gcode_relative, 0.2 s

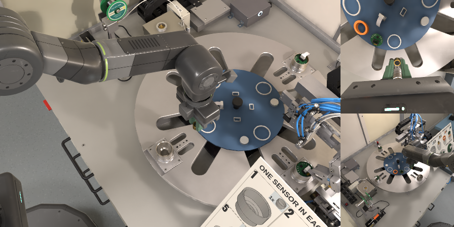R 680 24 83, 1 0 -100, 25 -97 0, 18. Base. Camera 479 -371 877, 16 48 -86, 93 -36 -3

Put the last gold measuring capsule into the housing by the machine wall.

G91 G1 X-41.1 Y-8.4 Z0.1 A0.0 B0.0 C0.0 S0.0
